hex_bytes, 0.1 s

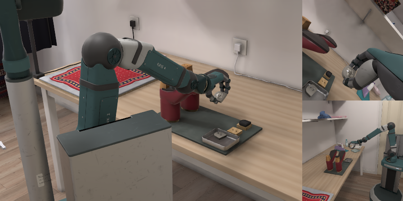R 220 621 1332, 35 86 36, 62 -50 61, 34, tips 15 22 124, 21 71 125, 4 71 125. Base. Camera 852, -2 43 90, 100 4 0

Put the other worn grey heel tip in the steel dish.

7F87CC9238707FD7F9CC9800800800800800800800800800800800800
